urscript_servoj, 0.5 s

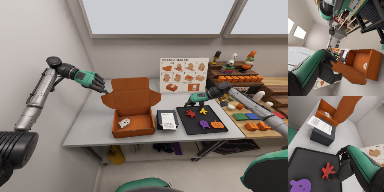R joints 24 61 -21 77 98 -71 -71, 468 -400 879, 0 1 -100, 46 89 1, 45, tips 15 5 125, 15 87 126, 6 44 74, -10 41 66, -21 39 59. L joints 55 25 -21 65 101 -107 -105, 521 136 1054, 14 -55 -82, 63 69 -36, 24, tips 15 -19 124, 15 -74 126, 6 -44 75, -10 -40 66, -21 -39 59. Torso joints 319. Base. Head -9 40. Camera 108 -14 1381, 72 -12 -68, -16 -99 1
servoj([0.4229, 1.0562, -0.3746, 1.3508, 1.7094, -1.2461, -1.2336]) # right
rq_move(135) # right
set_thumb([0.015, 0.005, 0.125]) # right
set_index([0.015, 0.087, 0.126]) # right
set_middle([0.006, 0.044, 0.074]) # right
set_ring([-0.010, 0.041, 0.066]) # right
set_little([-0.021, 0.039, 0.059]) # right
servoj([0.9544, 0.4292, -0.3661, 1.1377, 1.7702, -1.8725, -1.8378]) # left
rq_move(190) # left
set_thumb([0.015, -0.019, 0.124]) # left
set_index([0.015, -0.074, 0.126]) # left
set_middle([0.006, -0.044, 0.075]) # left
set_ring([-0.010, -0.040, 0.066]) # left
set_little([-0.021, -0.039, 0.059]) # left
set_torso([0.319])
set_base([0.000, 0.000, 0.0000])
set_head([-0.1568, 0.6942])

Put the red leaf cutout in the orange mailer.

servoj([0.4668, 1.0318, -0.3870, 1.2659, 1.6996, -1.2917, -1.3058]) # right
set_thumb([0.015, 0.006, 0.125]) # right
set_ring([-0.010, 0.040, 0.066]) # right
set_little([-0.021, 0.039, 0.060]) # right
servoj([0.9552, 0.4286, -0.3665, 1.1357, 1.7701, -1.8730, -1.8384]) # left
rq_move(189) # left
set_ring([-0.010, -0.041, 0.066]) # left
set_base([0.000, 0.000, 0.0002])
